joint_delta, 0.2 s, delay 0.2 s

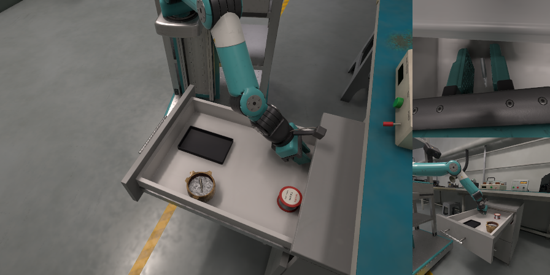R joints -35 73 72 -34 6 137, 655 370 23, 0 67 -74, 100 -1 0, 24. Torso joints 411. Camera 1120 208 673, -59 -17 -79, -20 98 -6

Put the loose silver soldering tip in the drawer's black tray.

R500500500500500500476
